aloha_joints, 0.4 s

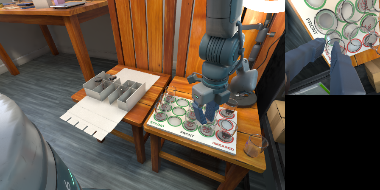R joints -10 63 99 -7 12 109, 583 91 512, 10 -1 -99, 99 -4 10, 17. Torso joints 32. Base. Camera 249 -139 901, 31 72 -62, 90 -44 -7
[-0.176, 1.104, 1.724, -0.126, 0.214, 1.907, 0.19, 0.032, 0.000, 0.000, 0.000]

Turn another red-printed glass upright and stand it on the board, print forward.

[-0.343, 1.052, 1.744, -0.094, 0.322, 1.609, 0.19, 0.032, 0.000, 0.000, 0.000]
